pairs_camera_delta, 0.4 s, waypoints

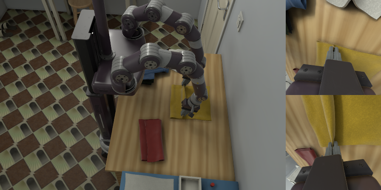R 245 110 1495, -30 52 80, 95 24 19, 6. L 271 -76 1624, -29 52 81, 95 24 19, 5. Base. Camera 2140, -1 -57 -83

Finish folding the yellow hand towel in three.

R: position x=+4 y=+0 z=+1 rotation rx=+0.1 ry=+2.7 rz=-1.5 grip=+27 | L: position x=+3 y=+1 z=+0 rotation rx=-0.5 ry=+3.0 rz=-2.1 grip=+27 | base forward=+0 left=+0 turn_left=+0.0
